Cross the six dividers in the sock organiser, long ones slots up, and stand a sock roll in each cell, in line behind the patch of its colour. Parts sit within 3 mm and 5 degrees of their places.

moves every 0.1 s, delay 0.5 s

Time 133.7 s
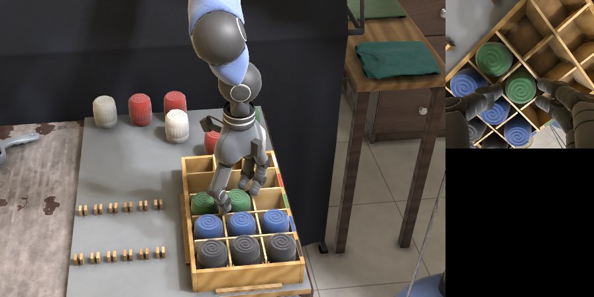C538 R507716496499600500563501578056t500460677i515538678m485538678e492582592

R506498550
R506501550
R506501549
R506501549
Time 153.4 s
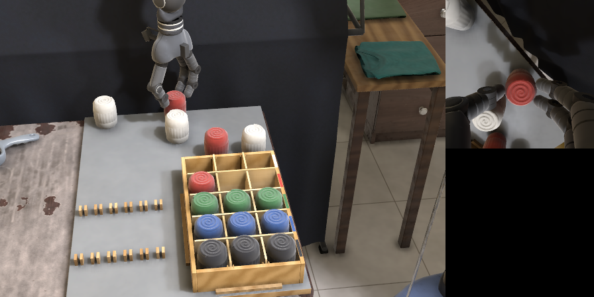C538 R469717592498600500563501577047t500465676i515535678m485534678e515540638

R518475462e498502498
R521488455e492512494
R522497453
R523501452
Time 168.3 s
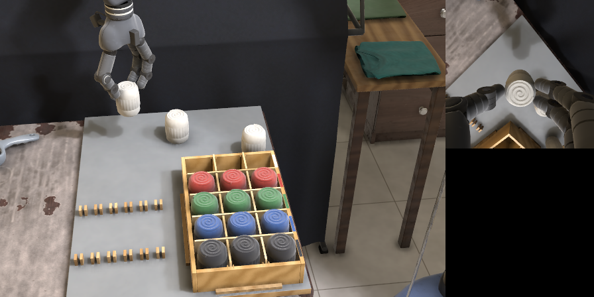C538 R448697566497600501563501577046t500464676i515533678m485533678e509545631

R540500463
R539500464
R536500467
R528500474
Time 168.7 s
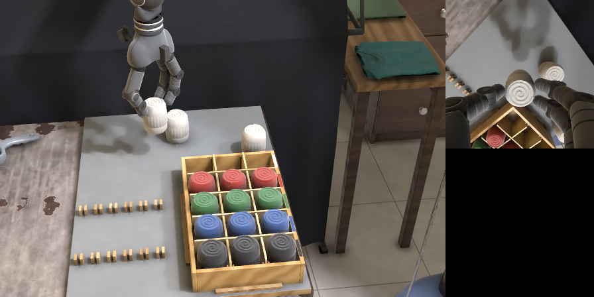C538 R466698549497600501564501577046t500464676i515533678m485533678e507549629

R520500482
R511499492
hold
hold
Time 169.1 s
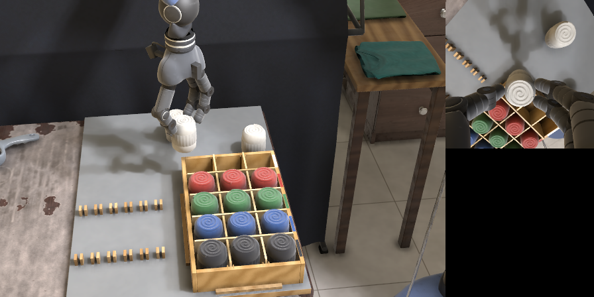C538 R482699533498600501564501577046t500465676i515533678m485533678e504558624

Rm500498500
R501500499
R501505499500499499500
R500511499
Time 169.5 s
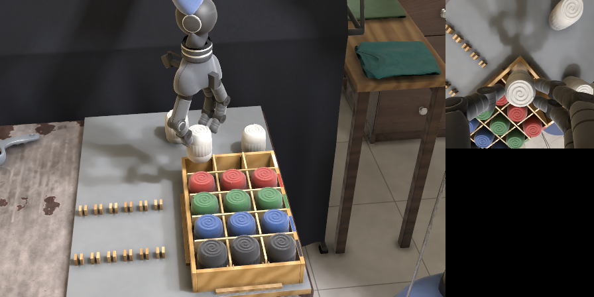C538 R487699528498600501564500577046t500465676i515532678m485533678e503561622

R500517499499500500500
R501521500
R502523500
R501522500e497510492
R501516500
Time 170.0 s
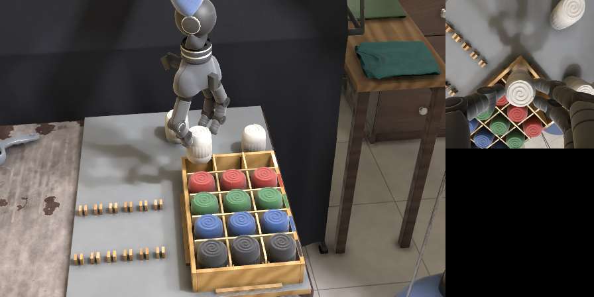C538 R487701528499600501563500578046t500465676i515532678m485533678e502563620

R501509499t500503500
R503505500t500501500i500499500m500499500
Rt500499500i500501500m500501500
R501499501t500498500i500502500m500502500
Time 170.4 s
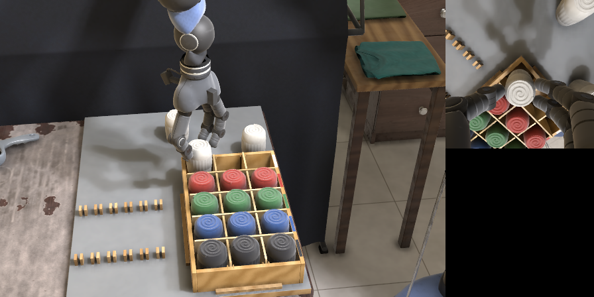C538 R487711528500600500563500578046t500465676i515532678m485533678e501568618

Rt500496500i500504500m500504500
Ri500505500m500505500
hold
R502496500i500503500
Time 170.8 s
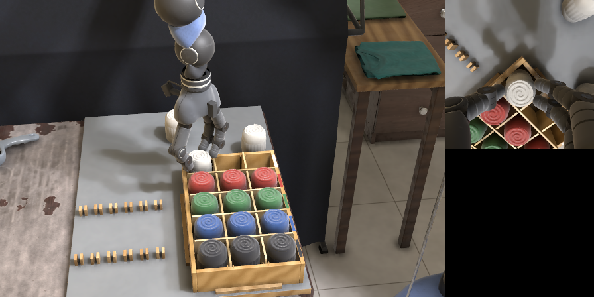C538 R487716527499600500563500578046t500465676i515533678m485533678e501569617

R501488501t500499500
R500481505
R495482519
R489488535
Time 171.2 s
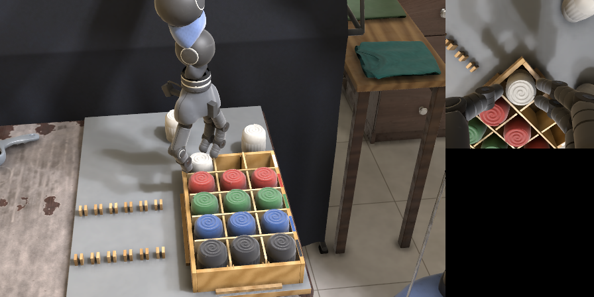C538 R487716528499600500563500578054t500461676i515537678m485537678e501569617

R486495544
R485500547
R484501547
R485501547
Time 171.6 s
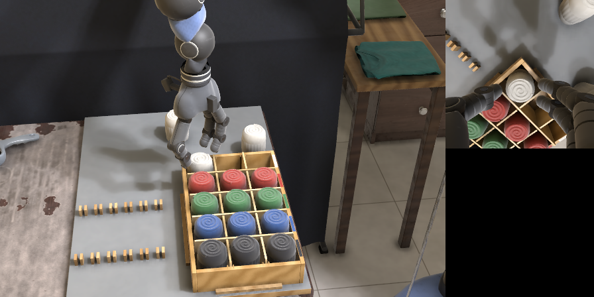C538 R486711529499600500563501578056t500460676i515539678m485539678e503564621

R486501544
R488502541500501501500
R490501531
R494499521
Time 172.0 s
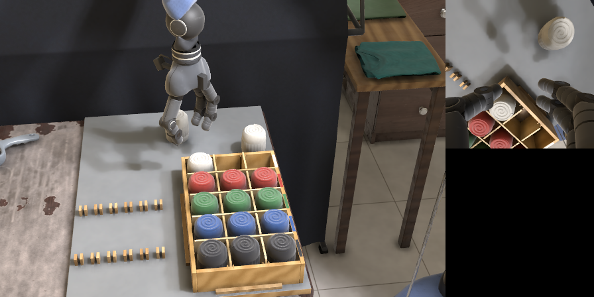C538 R479710549499600500563500578056t500460676i515539678m485539678e507551628

R498499510
R500499503500500500500
hold
hold
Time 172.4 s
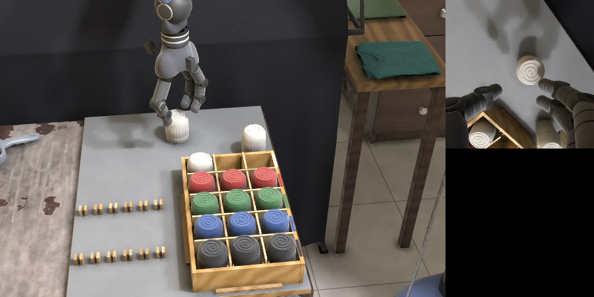C538 R473711568499600500563501577056t500460676i515539678m485539678e510543632

R503507499
R504516499
R503516499
R502511500t500504500i500496500m500496500
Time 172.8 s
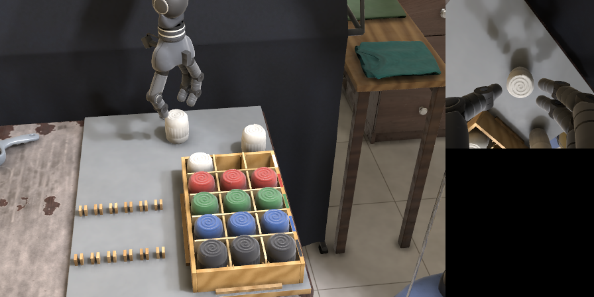C538 R472712572499600500563501577056t500460676i515539678m485539678e511542633

R502505500i500495500m500495500
Rt500505500i500495500m500495500
Rt500499500i500499500m500495500
R501499500m500495500
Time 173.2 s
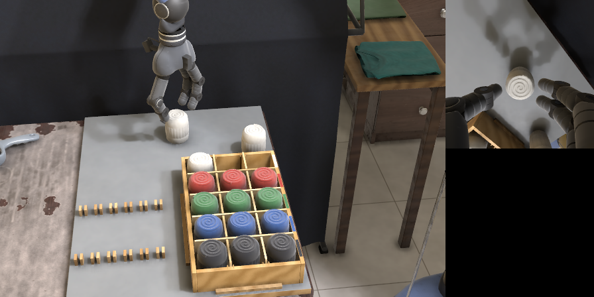C538 R472716571499600500563500577056t500460676i515539678m485539678e509546631

Rm500495500
Rt500502500i500499500m500499500
R501498500t500506499i500497499m500499499
R501494500
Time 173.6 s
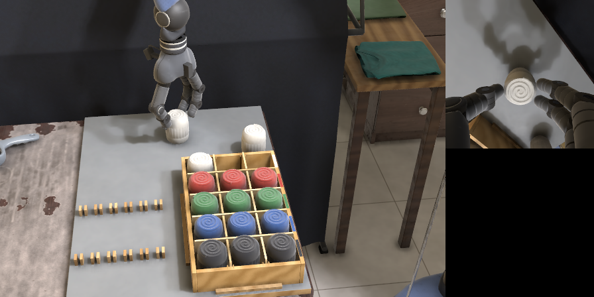C538 R472719571499600500563501577050t500463676i515536678m485534678e509547631

R501489500i500497499m500497499
R502479500t500503500
R503470499i500497500e507487508
R507462493
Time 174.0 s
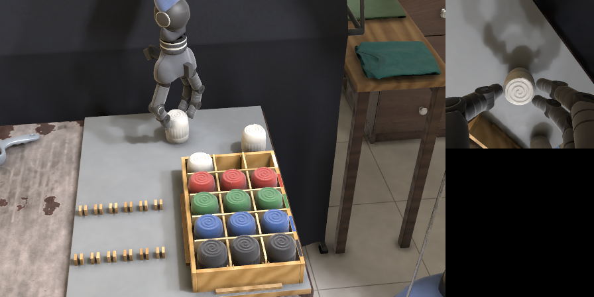C538 R472719571499600500563501577050t500462676i515535678m485532678e509547631

R514459485
R521465475t500504499i500497500
R526476466
R530488461
